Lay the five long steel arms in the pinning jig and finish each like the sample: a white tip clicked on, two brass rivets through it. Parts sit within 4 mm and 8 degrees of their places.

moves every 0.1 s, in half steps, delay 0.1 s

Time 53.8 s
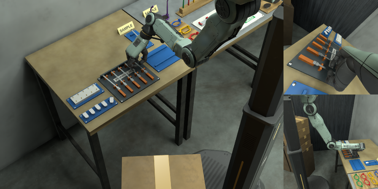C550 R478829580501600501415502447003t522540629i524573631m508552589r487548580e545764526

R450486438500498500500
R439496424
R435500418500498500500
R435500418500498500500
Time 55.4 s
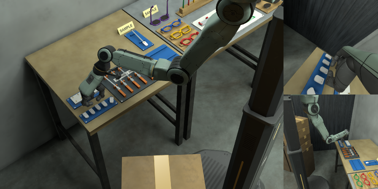C550 R425825513503600502418504442007t522538629i524575631m508552589r487548580e526764503

R460504449
R475508471
R490506488
hold
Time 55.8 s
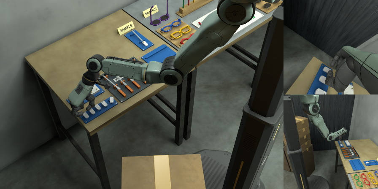C550 R416827500504600503419504442007t522538629i524575631m508552589r487548580e519761500

hold
hold
R500512500
R500522502
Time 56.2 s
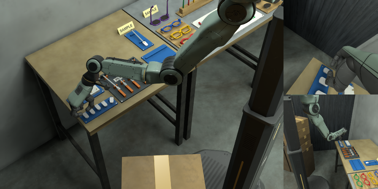C550 R416827500503600502419504442007t522538629i524575631m508552589r487548580e519761500

R500524502
R500520500
R502512500
R500504500
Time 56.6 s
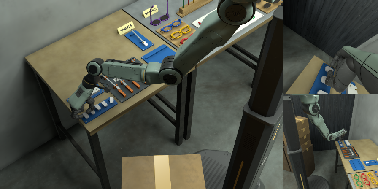C550 R416832500503600502419504442007t522538629i524575631m508552589r487548580e518760500

hold
Rt500503500i500498500
Rt500506500i500495500
hold
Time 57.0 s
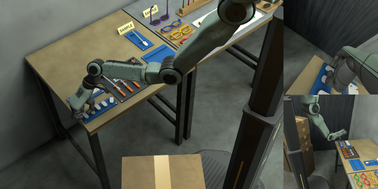C550 R416832500503600502419504442006t522538629i524575631m508552589r487548580e518760500

Rt501500500i500498500
Rt501500499i501497498m500500499r500500499
Rt501502498i501496497m500500497r500500497
Rt500503498m500500496r500500496
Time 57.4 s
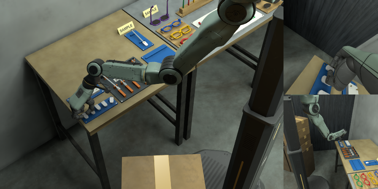C550 R416832500503600502419504442003t523540629i524573631m508552589r487548580e518760500

Rt500504498m500500496
Rt500505498i501496499m500500496r500500497
Rt500506498i501495498m500500496r500500497
Rm500500496r500500497
